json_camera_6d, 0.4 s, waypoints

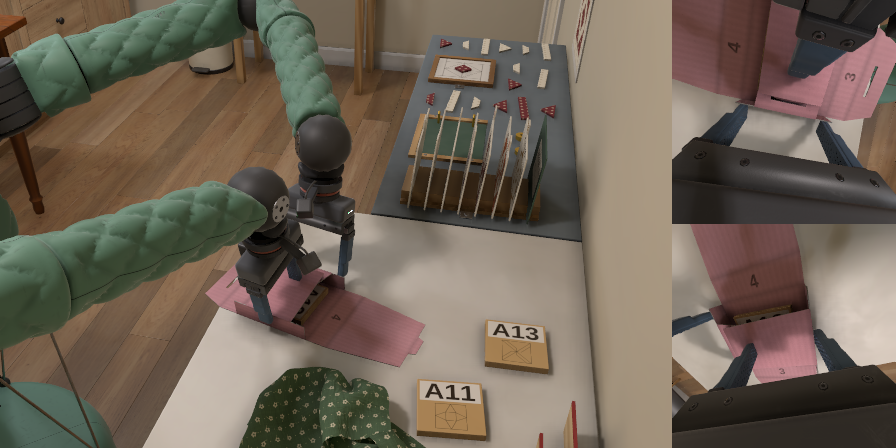R -87 109 1095, 10 68 72, -46 68 -58, 80. L -36 61 1179, -8 89 44, -88 -27 38, 96. Camera 765, 0 -82 -58
{"right": {"position": [-0.087, 0.109, 1.095], "rotation": [0.884, 0.274, -0.378, -0.457, 0.675, -0.580], "gripper": 0.080}, "left": {"position": [-0.036, 0.061, 1.179], "rotation": [-0.462, 0.361, -0.810, -0.883, -0.268, 0.384], "gripper": 0.096}}

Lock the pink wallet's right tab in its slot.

{"right": {"position": [-0.085, 0.110, 1.100], "rotation": [0.884, 0.273, -0.379, -0.465, 0.602, -0.649], "gripper": 0.080}, "left": {"position": [-0.037, 0.061, 1.178], "rotation": [-0.462, 0.360, -0.811, -0.884, -0.268, 0.384], "gripper": 0.096}}
